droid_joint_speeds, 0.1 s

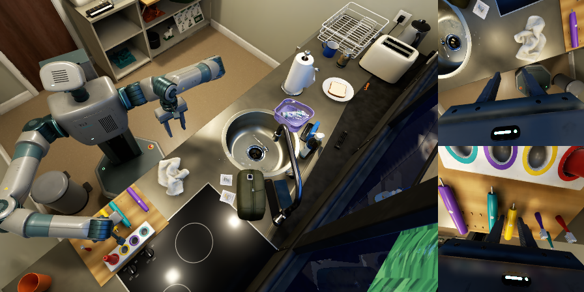R joints 107 23 -102 82 -60 101 -137, 591 -131 928, -33 -9 -94, 25 -97 0, 37. L joints 133 59 -88 121 126 -109 73, 408 310 1118, 9 1 -100, 8 -100 0, 60. Torso joints 555. Base. Camera 996 142 2065, -39 27 -88, 51 86 4

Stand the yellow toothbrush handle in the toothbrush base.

[0.00, 0.00, 0.00, 0.00, 0.00, 0.00, 0.00, 1.00, 0.00, 0.00, 0.00, 0.00, 0.00, 0.00, 0.00, 0.53, 0.000, 0.000, 0.000, 0.00]
